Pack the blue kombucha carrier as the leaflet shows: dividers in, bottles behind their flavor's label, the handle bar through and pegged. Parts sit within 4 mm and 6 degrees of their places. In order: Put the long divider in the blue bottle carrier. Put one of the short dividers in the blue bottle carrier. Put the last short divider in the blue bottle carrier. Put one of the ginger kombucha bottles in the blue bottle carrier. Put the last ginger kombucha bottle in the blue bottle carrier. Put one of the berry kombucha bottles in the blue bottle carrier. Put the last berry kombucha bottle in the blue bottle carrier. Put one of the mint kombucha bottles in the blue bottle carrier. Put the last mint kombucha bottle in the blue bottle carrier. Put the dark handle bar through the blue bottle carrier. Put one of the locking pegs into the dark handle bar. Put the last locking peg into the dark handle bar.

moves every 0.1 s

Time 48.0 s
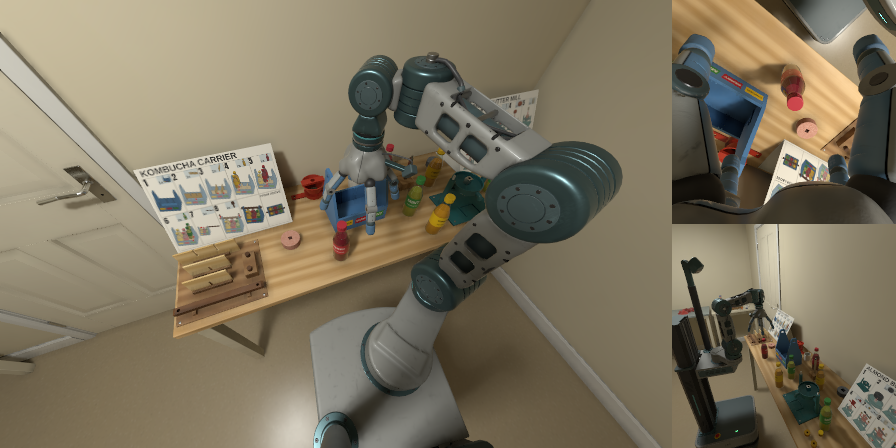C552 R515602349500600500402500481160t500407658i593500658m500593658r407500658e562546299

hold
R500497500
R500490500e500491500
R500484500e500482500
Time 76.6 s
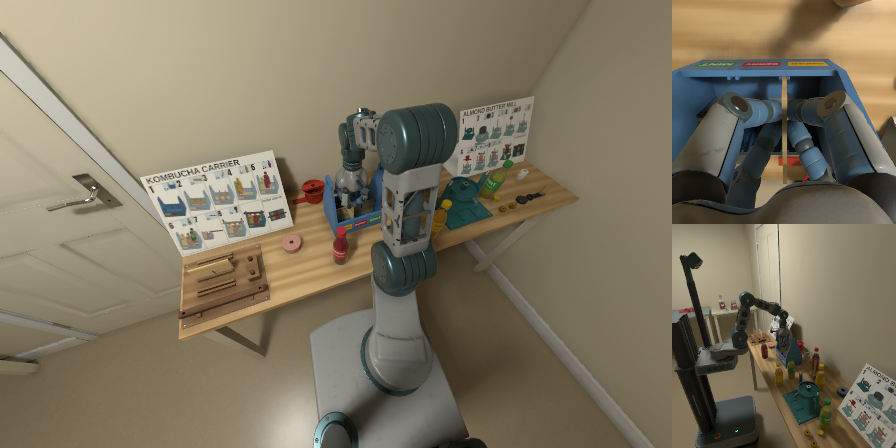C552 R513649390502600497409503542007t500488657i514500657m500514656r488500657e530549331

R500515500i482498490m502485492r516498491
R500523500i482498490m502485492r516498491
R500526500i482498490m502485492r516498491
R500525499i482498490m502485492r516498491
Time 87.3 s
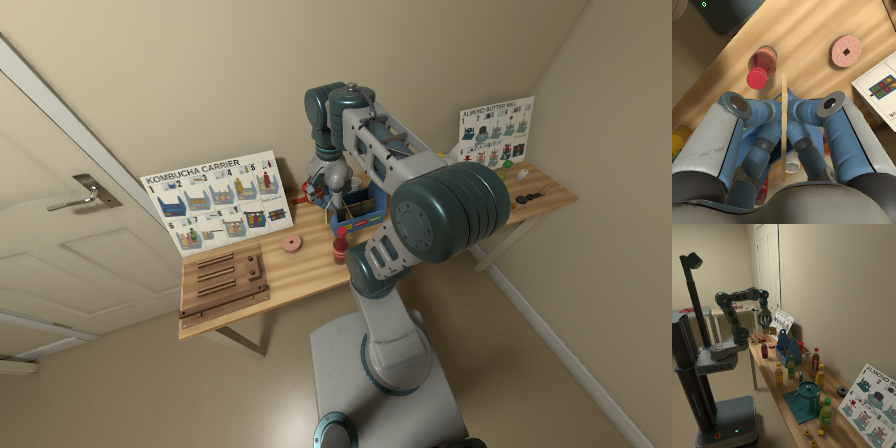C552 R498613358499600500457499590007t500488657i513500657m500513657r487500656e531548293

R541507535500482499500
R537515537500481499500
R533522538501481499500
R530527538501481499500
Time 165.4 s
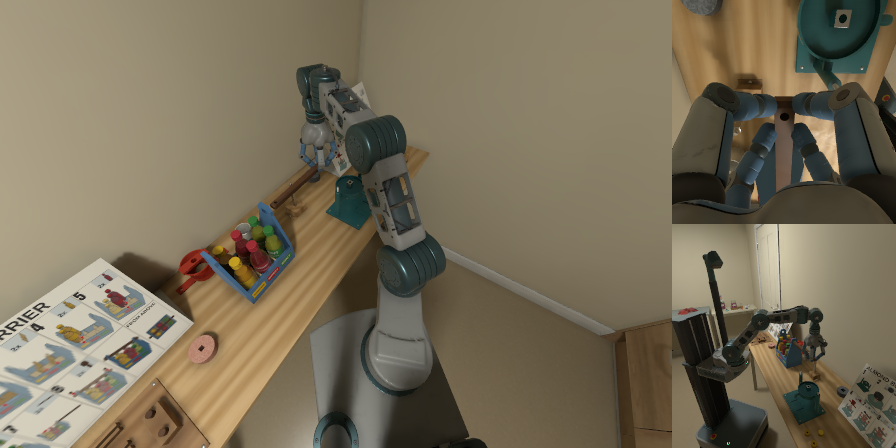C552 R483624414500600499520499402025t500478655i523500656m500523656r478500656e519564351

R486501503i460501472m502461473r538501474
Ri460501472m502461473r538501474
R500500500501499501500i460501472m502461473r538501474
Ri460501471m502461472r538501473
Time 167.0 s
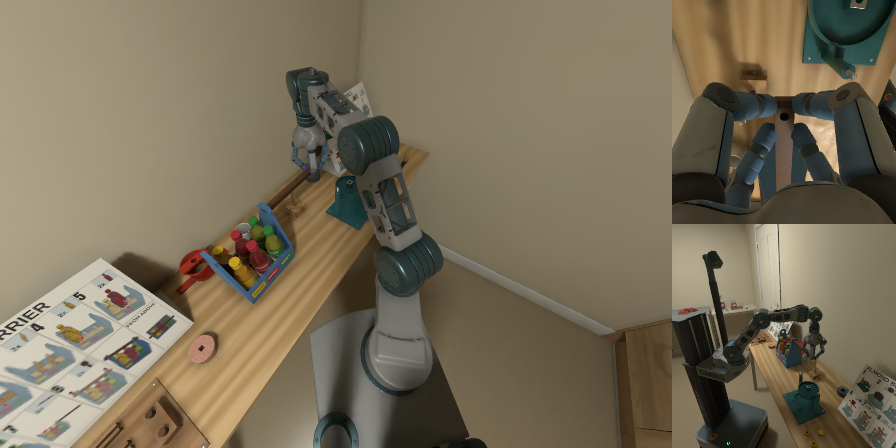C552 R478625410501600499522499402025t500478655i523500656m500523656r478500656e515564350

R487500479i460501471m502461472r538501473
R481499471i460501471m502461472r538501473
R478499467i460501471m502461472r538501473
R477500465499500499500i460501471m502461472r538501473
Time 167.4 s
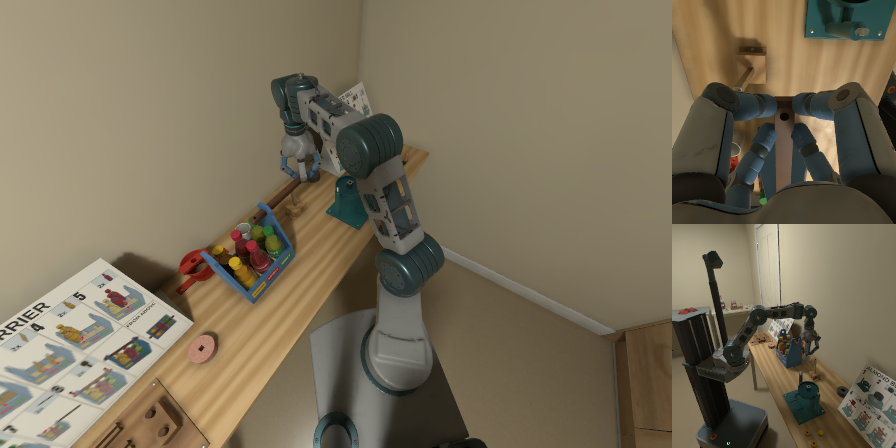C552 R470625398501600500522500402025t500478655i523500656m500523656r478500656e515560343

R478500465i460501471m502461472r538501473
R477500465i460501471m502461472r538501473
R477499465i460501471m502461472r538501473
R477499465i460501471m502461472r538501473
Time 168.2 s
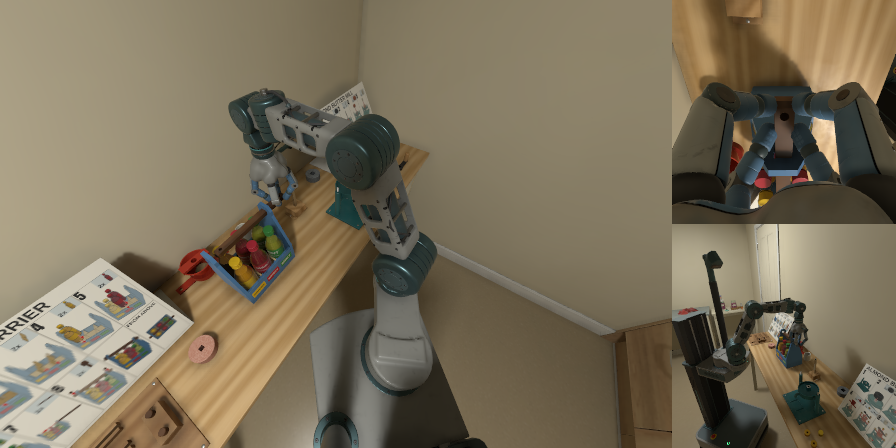C552 R453625373502600499521499402025t500478655i523500656m500523656r478500656e511555331

Ri460501471m502461472r538501474
Ri460501471m502461472r538501474
R500500500i460501471m502461472r538501474
Ri460501471m502461472r538501474
R499500499t501522488i460501471m502461472r538501474
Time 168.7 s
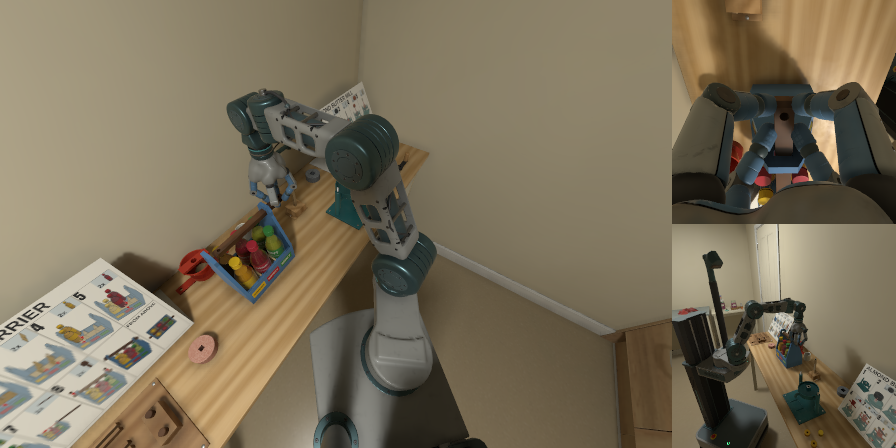C552 R453625373502600499522498402025t500478656i523500656m500523656r478500656e510555331

R498500498499500500500i460501471m503461472r538501474
R497500496i460501471m503461472r538501474
R497500495i460501471m503461472r538501474
R497500494i460501471m503461472r538501474
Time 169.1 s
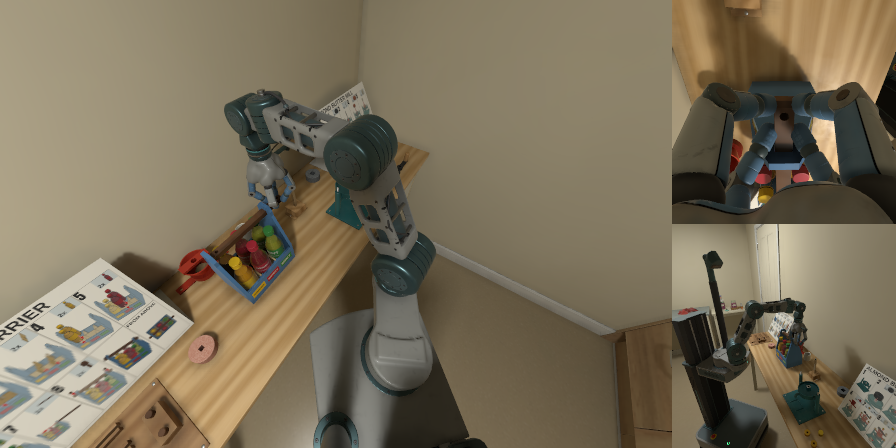C552 R452625371502600498521498402025t500478656i523500656m500523656r478500656e510555331

R496500494i460501471m503461472r538501474
R497500495i460501471m503461472r538501474
Ri460501471m503461472r538501474
Ri460501471m503461472r538501474
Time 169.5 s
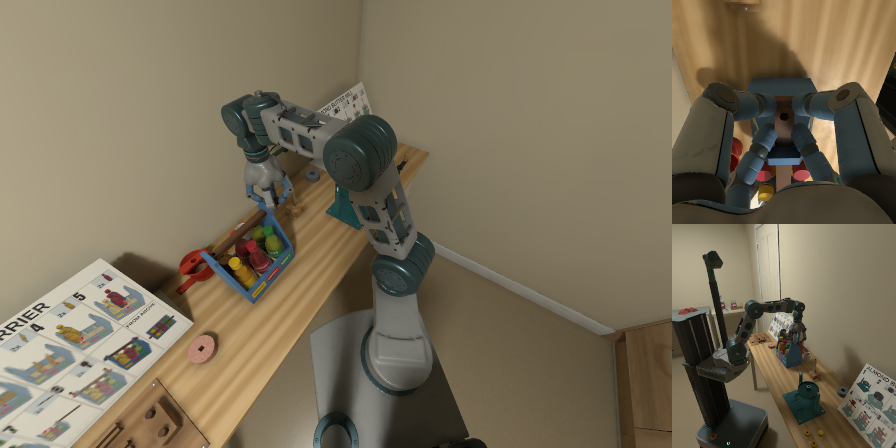C552 R451625369502600498521498402025t500478656i523500656m500523656r478500656e509555330

Ri460501471m503461472r538501474
Ri460501471m503461472r538501474
Rt500517492i468501480m502469481r530501482
Rt500506498i488500495m501489495r511500495
Rt500499500i501500500m500501500r499500500
Rt500497500i503500500m500503500r497500500
Rt500495500i504500500m500504500r495500500
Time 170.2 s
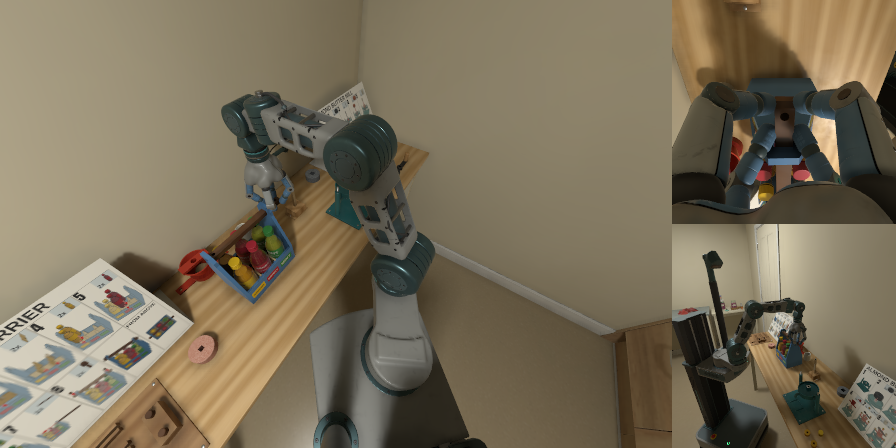C552 R451625369502600498521498402031t500476656i526500657m500526657r476500657e509555330

Rt500492500i507500500m500507500r492500500
Rt500492501i507500500m500508500r490500501
Rt500495501i505500500m500508500r489500501
R499499498m500508501r489500502
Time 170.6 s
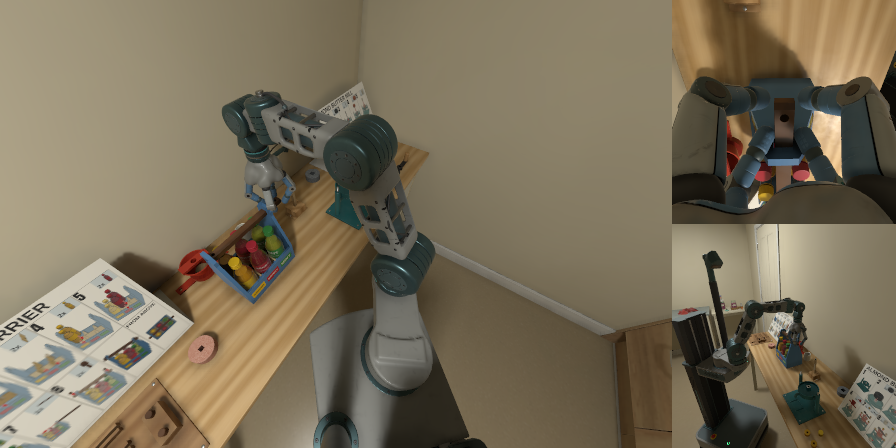C552 R451625370502600498521497402044t500468657i533500657m500531656r472500656e509555330

R501492500r489500502
R506486503r490500502
R514489510i500500501m500501501r493500502
R522495516m500497500r499500501
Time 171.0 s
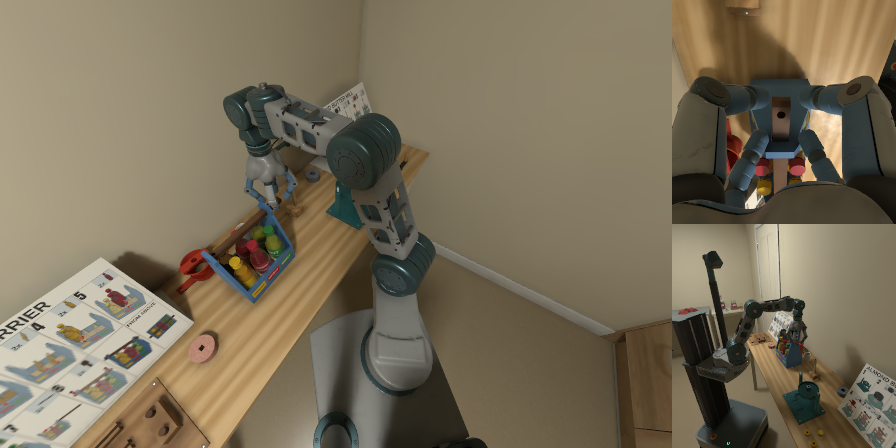C552 R454621372502600498522498402051t500467657i533500657m500537657r461500658e511554331

R524498519r504500500
R523500517r506500499
R517505512
R509511505
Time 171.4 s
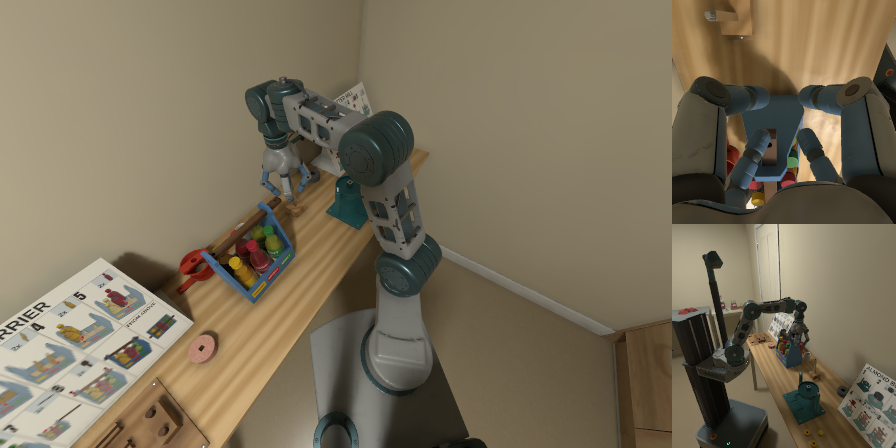C552 R463622378502600498522497402048t500467657i533500658m500534657r465500657e516554332

R501511498
R496508493r501500500
R494504490
R492501488
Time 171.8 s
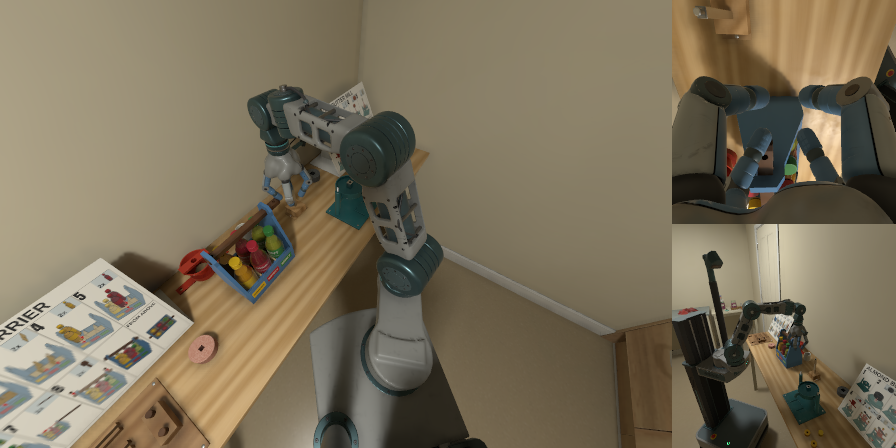C552 R462625376502600498522498402048t500467657i533500658m500534657r467500657e516554331

R491500487
R492500488
R496500493
hold
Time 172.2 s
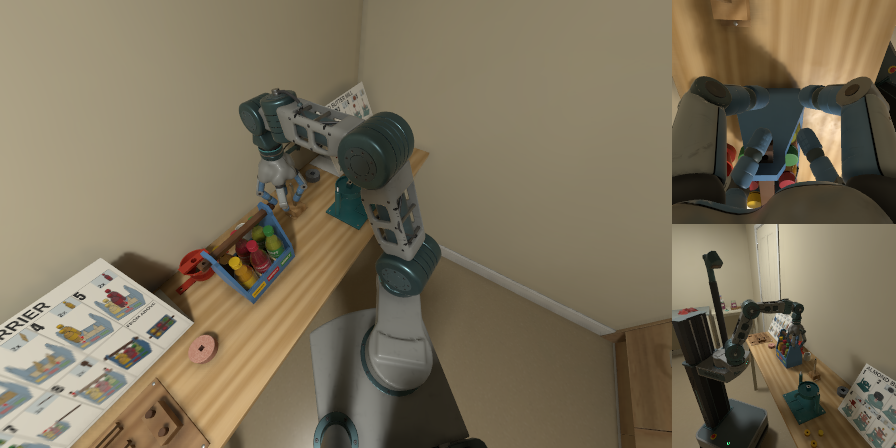C552 R460625372502600498522498402048t500467657i533500658m500534657r467500657e516553330

hold
hold
R500498501
R502487503
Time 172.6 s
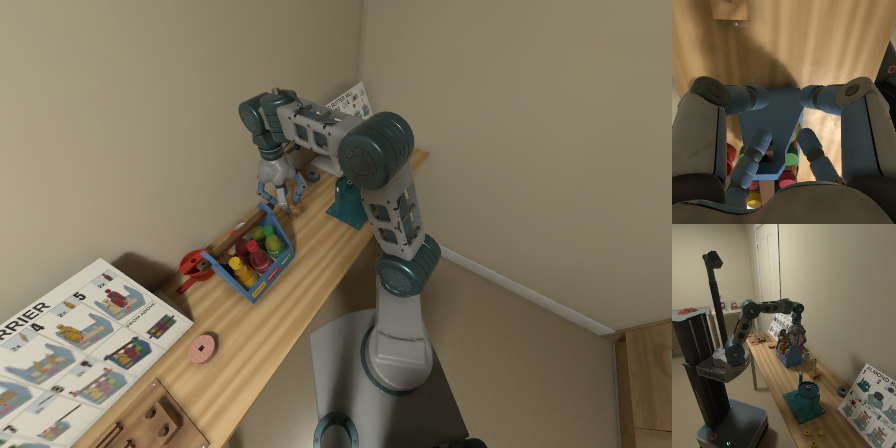C552 R460625372502600498522497402048t500467657i533500658m500534657r467500657e516553330

R504475506
R503472505
R501477502
R500487500
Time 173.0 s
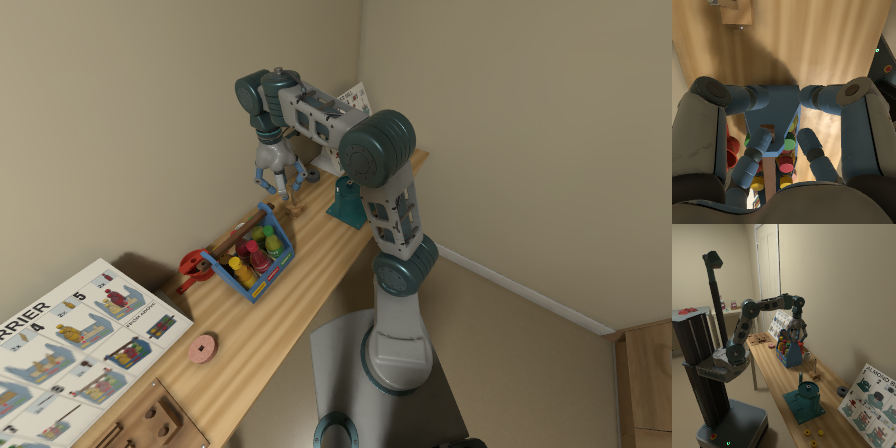C552 R461614374502600498522498402047t500467657i533500658m500534657r467500657e516552330

hold
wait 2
Rt500499500r499500500
Rt500491503i513500503m500508503r486500504
Rt500472506i537500505m500528506r459500505
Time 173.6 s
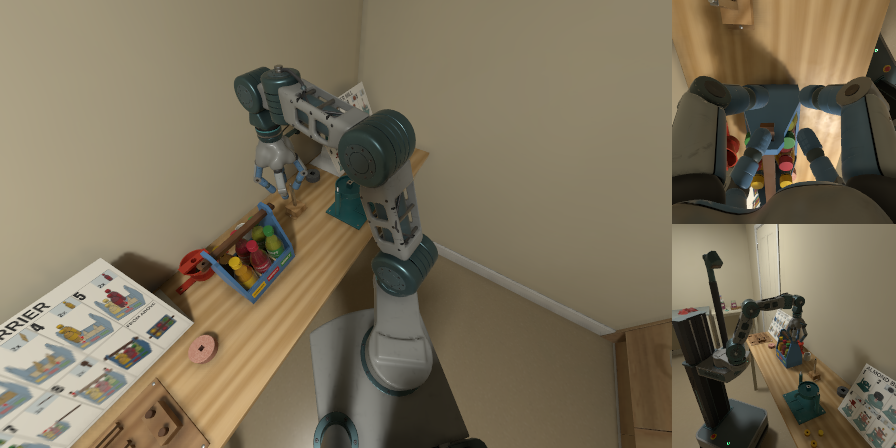C552 R461614374502600498522498402051t500465658i535500658m500535658r465500658e516552330

Rt500454503i566500495m500543503r428500493
Rt500453498i570500484m500551498r424500479
Rt500466495i552500481m500537495
Rt500483495i526500487
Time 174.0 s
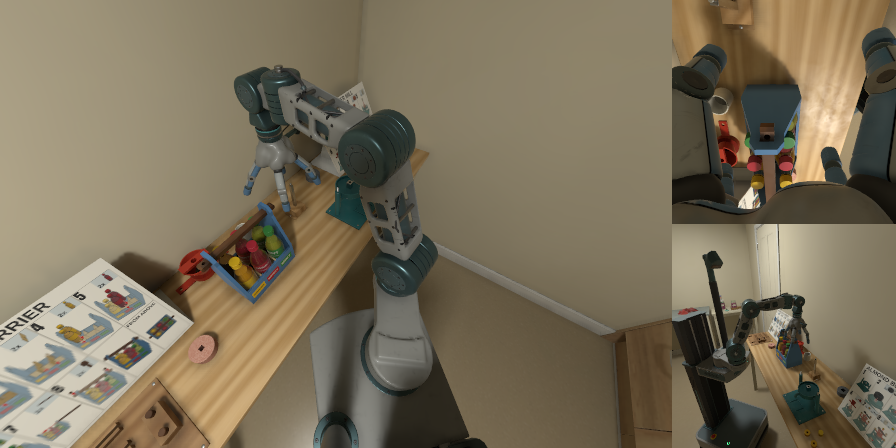C552 R461614374502600498522498402153t500413660i607500651m500585660r387500647e516552330

Ri514500490r490500492
Rt500498499i510500491r495500495
R499500498t500505500i508500493m500496499
R494499487500504500500t500512500m500489499
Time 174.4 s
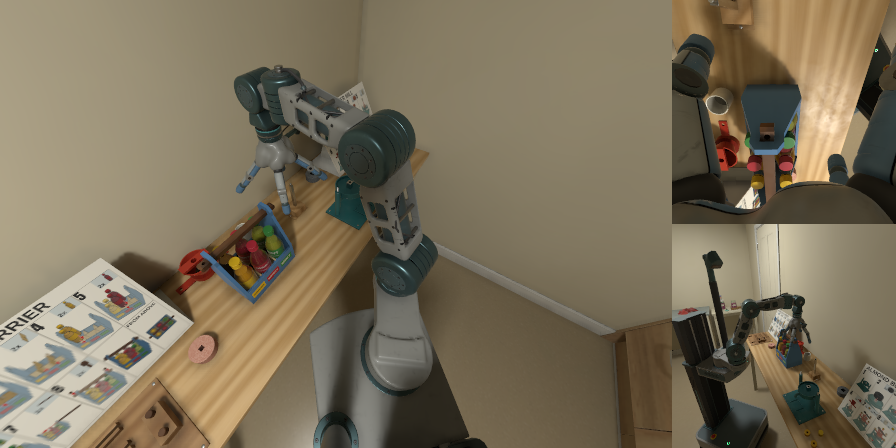C552 R461614373502600498521498402160t500408658i622500640m500592658r377500639e516552330

R488498475500509500500t500512500
R482496462501513500500t500511500m500489500
R478495454500515500500t500511500m500488500
R476494450500516500500t500511500m500488500
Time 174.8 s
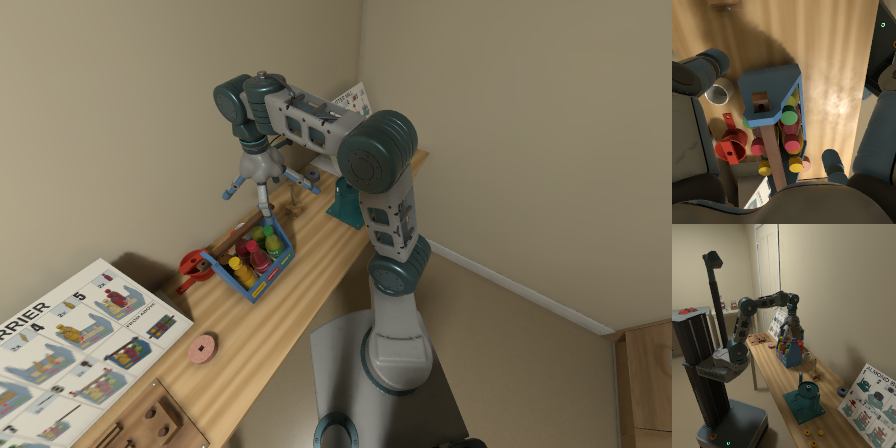C552 R454612359501600498504498400136t500423658i624500638m500578658r376500638e515550323

R475495450500516500500t500511500m500489500
R475496450500516500500t500511500m500489500
R475497450500515500500t500511500m500488500
R475499451499515500500t500511500m500488500
